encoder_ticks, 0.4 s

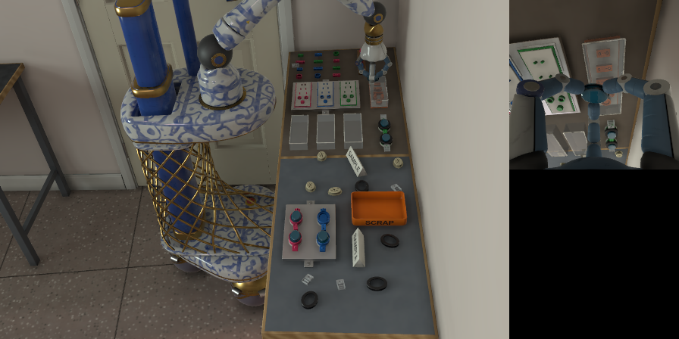R joints -22 46 -4 86 4 48 53, 562 174 822, 0 0 -100, 80 -59 0, 29, tips 0 -23 132, 20 10 133, -20 11 133. Torso joints 500. Base. Camera 450 -1625 2035, -14 73 -67, 99 10 -11
1800,2577,2003,3028,2093,2589,2649,29,0,-23,132,20,10,133,-20,11,133,500,0,0,2048

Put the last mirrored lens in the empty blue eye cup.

1890,2503,1974,3178,2123,2520,2630,14,0,-18,130,10,6,128,-12,7,128,500,0,0,2048
